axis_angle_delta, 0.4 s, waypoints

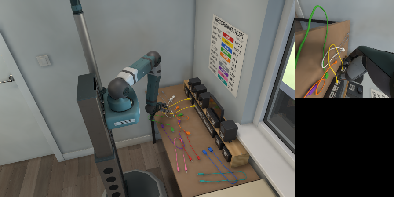R 403 295 91, 79 0 -62, 0 100 0, 18, tips 15 24 124, 15 70 126, 7 44 74. Base. Camera 68 -997 1219, 11 79 -60, 97 -21 -9

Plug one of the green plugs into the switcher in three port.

position: 0.0 0.0 0.0; rotation: -0.08 -0.01 -1.00 0.2; thumb: 0.0 0.1 0.0; index: 0.0 0.0 0.0; middle: 0.0 0.0 0.0
base: 4.6 0.0 0.0
